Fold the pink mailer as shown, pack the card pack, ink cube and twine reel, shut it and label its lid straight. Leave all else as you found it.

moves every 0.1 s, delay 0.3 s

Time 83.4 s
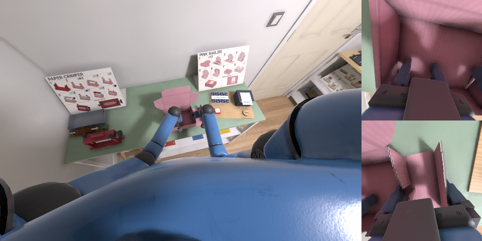C565 R530717359487594532597505523094e547654261 L487719344497599514597500522051e456647264

R496503502 L500512500500500500500
R493503501
R492503500
R490502500 L500512500
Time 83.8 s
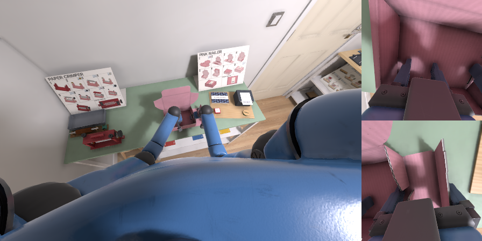C565 R529718359490594533597503522094e547654262 L487719344497599514597500522051e457647265

R490499500500500501500
R490495500
R490491500501499503500
R489489501
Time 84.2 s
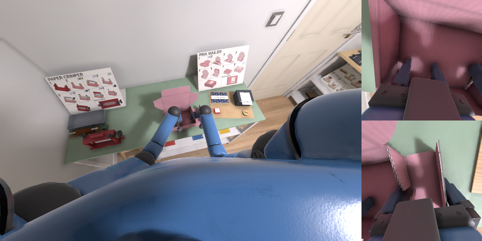C565 R528718359491594533598502522094e546654262 L486719344497599514597500523051e456647265

R487488501501499504500
R484487501502500504500
R482488500502500504500
R480490500502499506500
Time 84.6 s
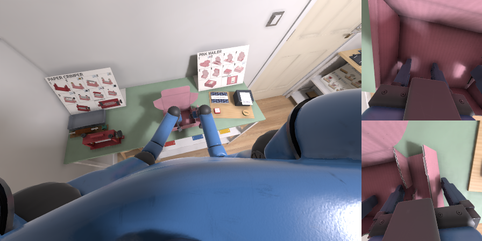C565 R527714359491593535598501522094e546654261 L486719344497599514597500523051e456647265

R477490500500499514500
R475490500498499522500
R477492500497499525500
R480492500497500525500
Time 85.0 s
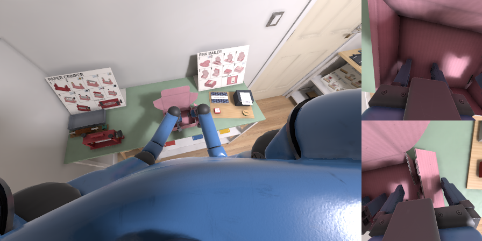C565 R523706359489591540598502521094e546654259 L486719345496599514597500523051e456647265

R484492500498500522500
R487494501498500520500
R492494503497501524500
R497493506497503528468
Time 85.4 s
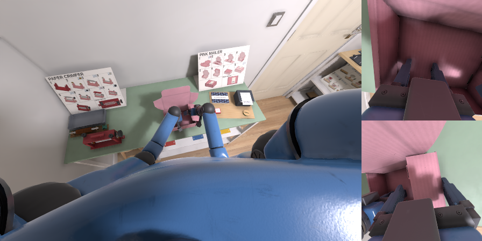C565 R515701358460584537592534521094e547654257 L487719344497599514597500523051e457647265

R501494507497503525500
R500497507498501519500
R498501506499500511500
R497504503
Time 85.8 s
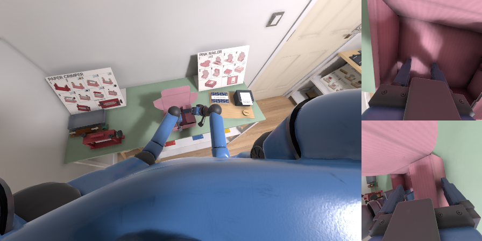C565 R513699358437569536577561517094e547654258 L486719345497599514597500523051e456647265

R497505501
R499505500
R499506500
R498505500499499502500
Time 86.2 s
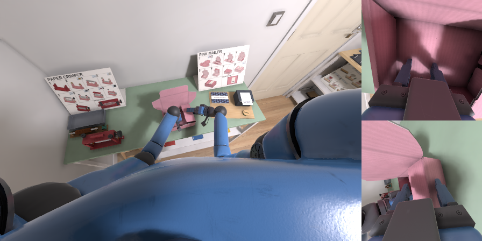C565 R515699360428559536567573515063e547654260 L486719344497599514597500523049e456647264

hold
hold
hold
R492507507504499491486
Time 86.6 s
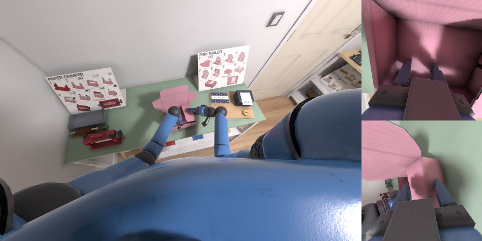C565 R516700361427558536566574515062e548654261 L486719345497599515597500523049e456647265

R488511514508498481483
R489511512510499479500
R494509508510501479500
R494509506510501481488
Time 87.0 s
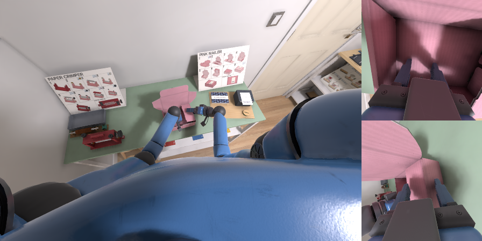C565 R514702362432563539572566519062e548654261 L486719345496599515597500523050e456647265

R494509505511501483500
R494512505511501485497
R496515505510501486492
R497516505509500488496
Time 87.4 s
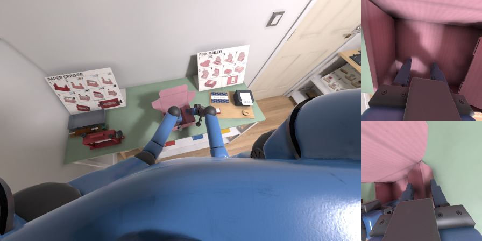C565 R513705365456575550590536525044e547654258 L486719345496599515597500523050e456647265

R496517504508499490497
R497513503506499491500
R498510501505500493509
R498510501504500495500
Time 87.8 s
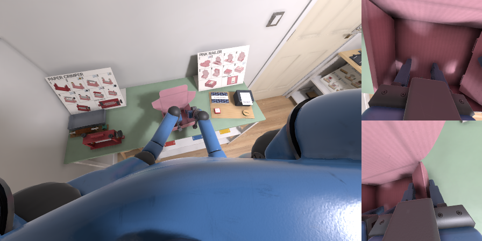C565 R513710367473574562595512528037e548654254 L486719345496599515597500523050e456647265

R497512500502499497500
R496515499501500499500
R495517499
R495516499
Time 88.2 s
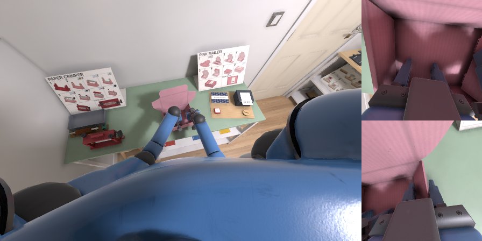C565 R513712368480571567596500529036e548654254 L486719345496599515597500523050e456647265

R496516500501502501463
R499513501
R501510502502501500500
R505508503503501499500
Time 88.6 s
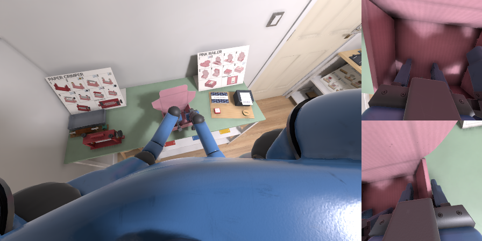C565 R512714367480572566596500530047e548654255 L486719346496599515597500523050e456647265

R504505502504500498500
R503503502505500496500
R504502502505501494500
R504503502
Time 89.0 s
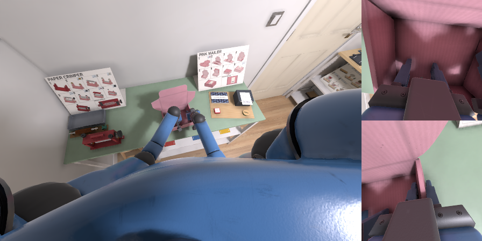C565 R514714368480573566596500529021e547654255 L485719345496599515597500523050e456647265

R503503502
R503503502
hold
R502503502504502497494
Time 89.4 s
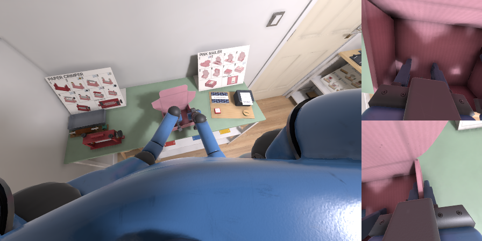C565 R516713368481572566595497530014e548654254 L486719345496599515597500523050e457647265

hold
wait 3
R502506502504502497507
R503509502
R503511502
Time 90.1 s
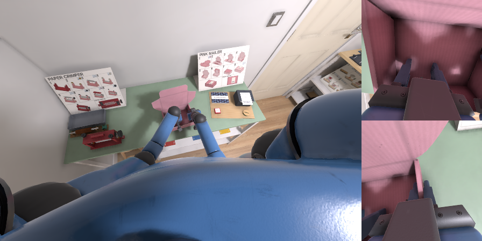C565 R516713368482572567595496530014e548654254 L486719345496599515597500523050e457647265

R503514502
R503515502
R503516502
R503516502503502499507
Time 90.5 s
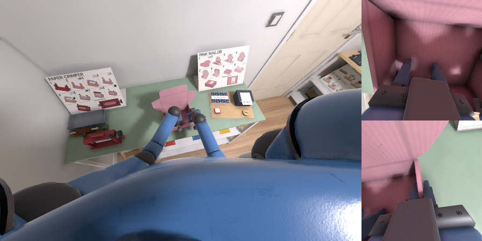C565 R516714369482572567595495530014e548654255 L486719346496599515597500523050e457647265

hold
hold
R503516502503502499490 L498512497498495499500
R502515502503502499525 L495512498498491499500
R500511503503501499500 L494511498498493500500
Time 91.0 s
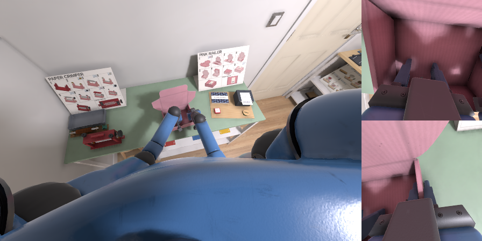C565 R516714369483572567595495530015e548654256 L486719346496599516597500523050e457647266

R498507504503499499500 L495509498
R497504504 L496503498
R497500504503500500500 L496494498
R497497503502500503500 L497482499
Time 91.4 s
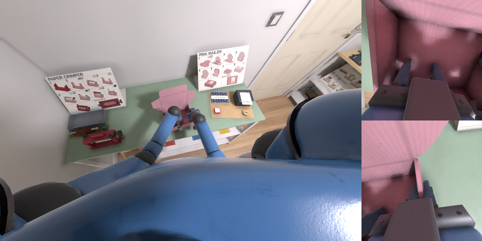C565 R515714369482572567595495531015e547654255 L485719346496599515595500530050e456647266

R499493500501500503500 L497470501501501500500
R502482493499502500500 L490459501508506503500
R502471483497504497500 L482451501517511507460
R494467466493507494500 L469454501521513509460
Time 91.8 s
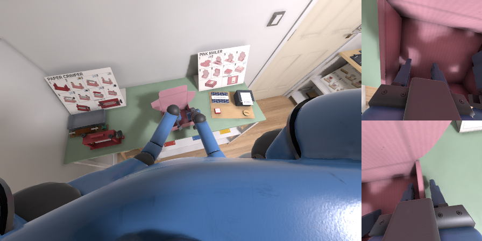C565 R515712368480572567595498531040e548654253 L484713343496599514595500531051e456647262

R485471451488509493528 L456463503523514509460
R474483443484510495500 L448476504522514509500
R465495441481511497500 L447488505520513509464
R461502444479511499500 L459496505512508506500
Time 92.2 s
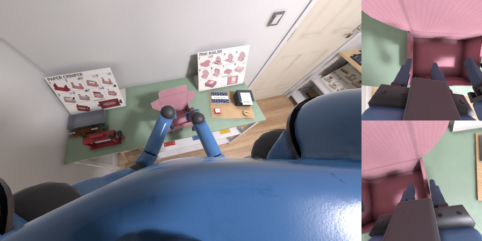C565 R513700357489578562597495524040e550654248 L473694345491592539599503515044e450651251

R461504450478509501500 L474500503
R469503462482506502500 L487501502502500501500
R480501476488504502500
R490501488
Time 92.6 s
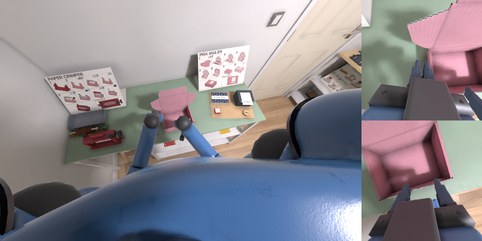C565 R498698333499592538599496510067e552654250 L455688347490580560599511502009e443654235

hold
hold
hold
hold
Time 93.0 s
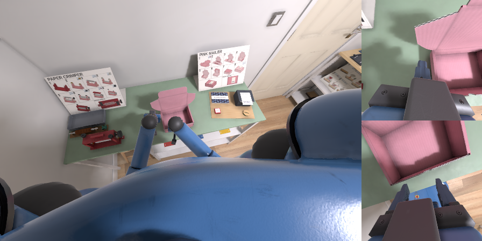C565 R490699323499597525600499506068e548654254 L452689346490579561599511502000e443654233

hold
B501497500
B502488500
B504475500
R503500501 B506462500
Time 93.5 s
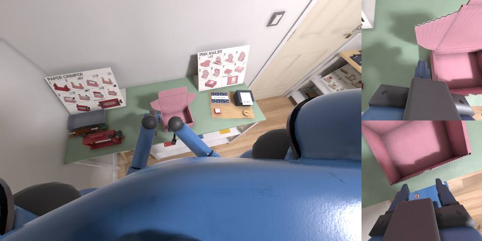C565 R490699323499597524600500506068e548654254 L452689346490579561599511502000e443654233

R505500502499500501500 B508452500
B509446501
B510444501
B509446500
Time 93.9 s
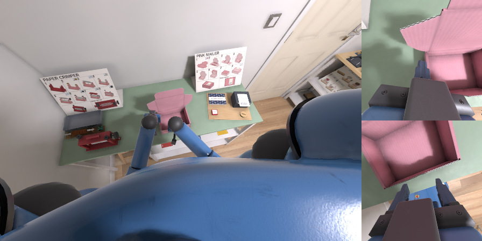C565 R492699324500597525600499506068e551654255 L454689347490579561599511502000e445654234

B508451500
B507459500
B505468500
B503480500
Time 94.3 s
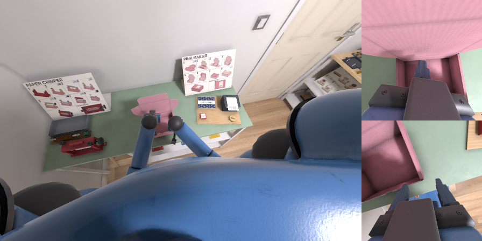C565 R490699323499597524600500506068e547654254 L452689346489579561599512502000e441654233

hold
hold
B500500500
B501497501
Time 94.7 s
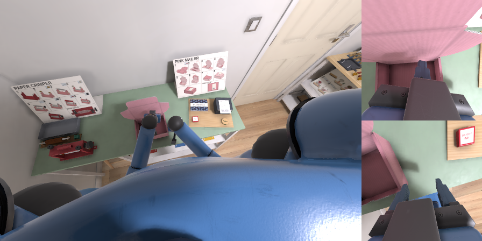C565 R490699323498597524600500506068e547654254 L452689346489579561599512502000e441654233

B501496500
B501495500
B501494500
B501493500
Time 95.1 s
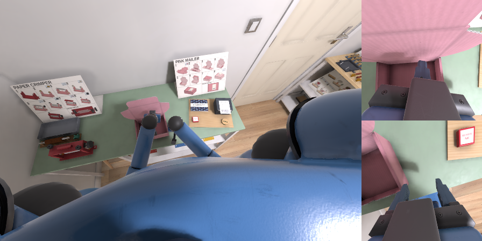C565 R491698324499597524600499506068e550654255 L453689347490579561599511502000e444654234

R498500499 B501493500
B501493500
B501492500
B501491500
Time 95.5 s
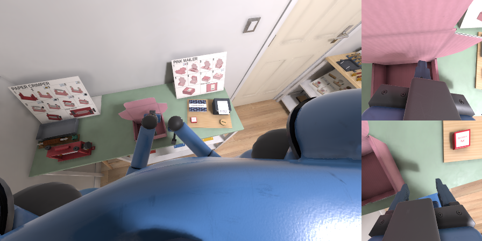C565 R490699323499597524600500506068e548654255 L452689346490579561599511502000e443654233

B502490500
B502490500
B502489500
B501490500
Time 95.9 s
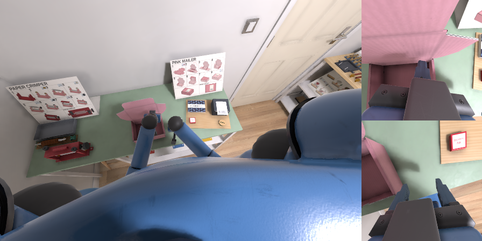C565 R490699323499597524600500506068e548654255 L453689347490579561599511502000e443654233

B502490500
B502490500
B502489500
B501490500
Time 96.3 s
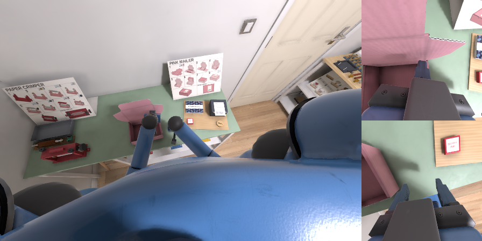C565 R490699323499597524600500506068e548654254 L452689346490579561599511502000e443654233

B502490500
B502491500
B501491500
B501492500
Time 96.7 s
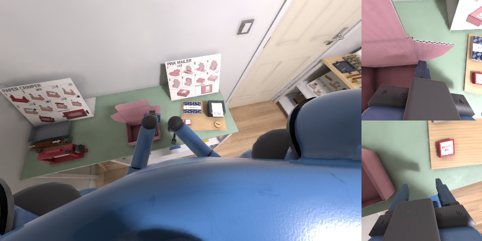C565 R490699323499597524600500506068e548654255 L452689346490579561599511502000e443654233

B501492500
B501493500
B501494500
B501495500
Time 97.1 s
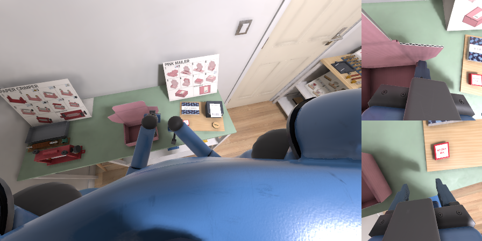C565 R490699323499597524600500506068e548654255 L453689346490579561599511502000e443654233

B501496500
B501497500
B500498500
hold
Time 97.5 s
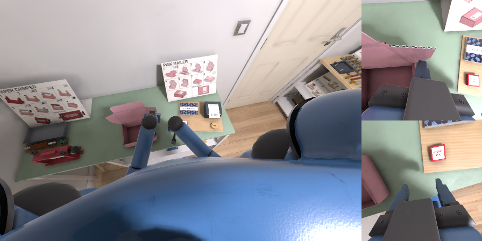C565 R490699323499597524600500506068e548654255 L452689346490579561599511502000e442654233

hold
B501499500
hold
hold
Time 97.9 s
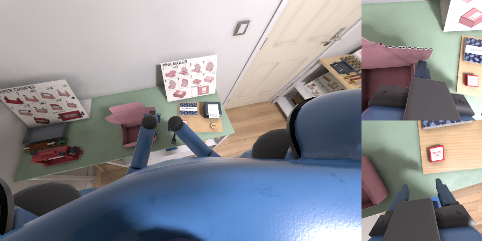C565 R490699323499597524600500506068e548654254 L452689346490579561599511502000e442654233

B500499500
B500498500
B500497500
B500497500
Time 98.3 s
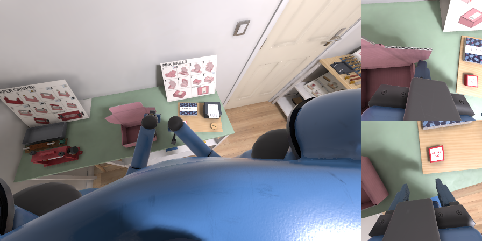C565 R490699323499597524600500506068e548654254 L452689346490579561599511502000e443654233

B500497500
B501497500
B501497500
B501497500
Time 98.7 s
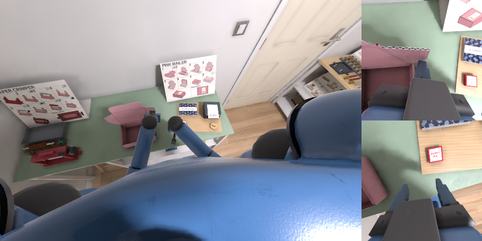C565 R490699323499597524600500506068e548654255 L453689347490579561599511502000e443654233

B500496500
B501495501
B501495501
B501496500
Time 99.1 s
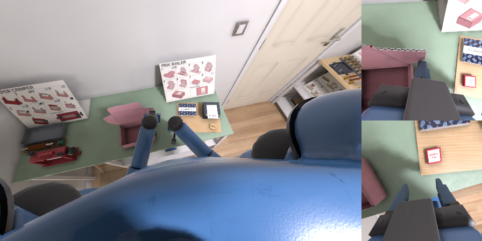C565 R490699323499597524600500506068e548654254 L453689346490579561599511502000e443654233

B500496499
B501495500
B501495500
B501495500
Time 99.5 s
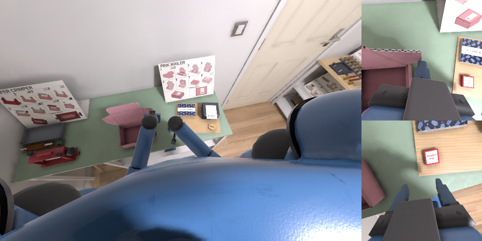C565 R490699323499597524600500506068e548654255 L452689346490579561599511502000e442654233

B501495500
B501494500
B501494500
B501495500
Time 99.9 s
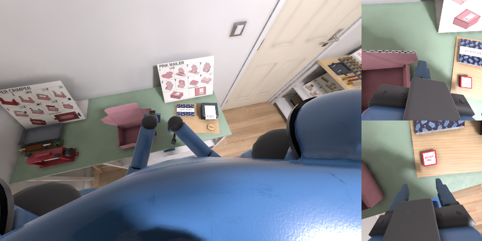C565 R490699323499597524600500506068e548654255 L453689346490579561599511502000e443654233

B501495500
B500495500
B500495500
B501495500
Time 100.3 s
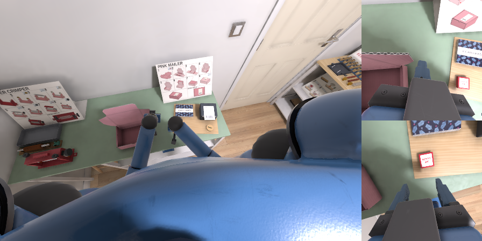C565 R490699323499597524600500506068e548654255 L452689346490579561599511502000e442654233

B501495500
B501495500
B501495500
B501495500
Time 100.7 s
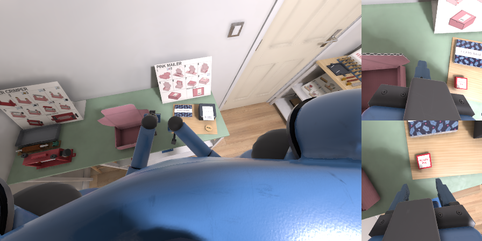C565 R490699323499597524600500506068e548654255 L453689347490579561599511502000e443654234

B501496500
B501496500
B500497500
L500500500 B500497500
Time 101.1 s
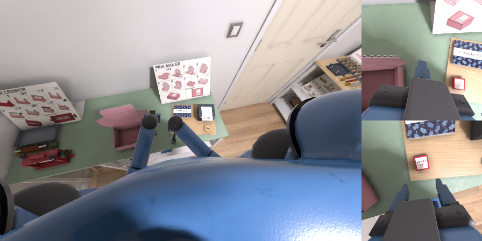C565 R490699323499597524600500506068e548654254 L452689346490579561599511502000e443654233

B500497500
B501497500
B501497500
hold
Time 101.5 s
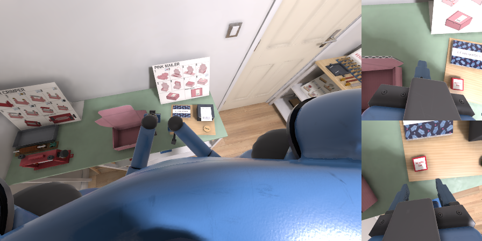C565 R490699323499597524600500506068e548654255 L452689346490579561599511502000e443654233

B500498500
hold
hold
B500500500
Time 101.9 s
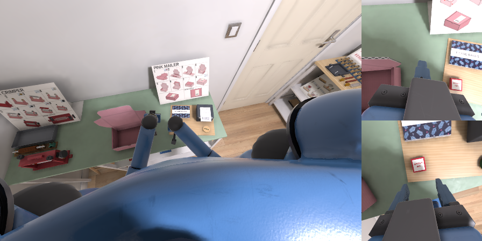C565 R490699323499597524600500506068e548654254 L452689346490579561599511502000e442654233

hold
hold
R499503505
R498508511
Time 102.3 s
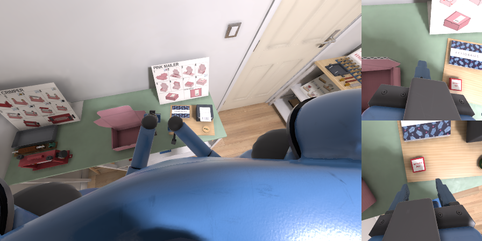C565 R490699323499597524600500506068e548654255 L453689347490579561599511502000e443654233

R497515520
R496523525
R496530523
R497532516
